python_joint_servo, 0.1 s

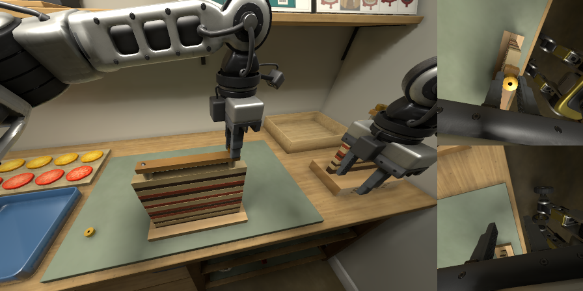R joints 114 75 -100 124 -77 98 -51, 339 -301 241, 0 0 -100, -98 -18 0, 43. L joints 110 10 -86 92 -70 96 9, 375 -30 302, 0 0 -100, -97 -25 0, 21. Torso joints 465. Base. Head 0 38. Camera 126 1 501, 79 0 -61, 0 -100 0
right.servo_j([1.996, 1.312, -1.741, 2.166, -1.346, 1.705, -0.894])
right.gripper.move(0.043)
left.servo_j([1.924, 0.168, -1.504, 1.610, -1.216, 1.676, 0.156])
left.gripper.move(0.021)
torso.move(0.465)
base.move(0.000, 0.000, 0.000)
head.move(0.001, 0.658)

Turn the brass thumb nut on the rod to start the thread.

right.servo_j([1.996, 1.314, -1.742, 2.165, -1.347, 1.704, -0.897])
left.servo_j([1.883, 0.157, -1.457, 1.602, -1.254, 1.716, -0.275])
left.gripper.move(0.000)
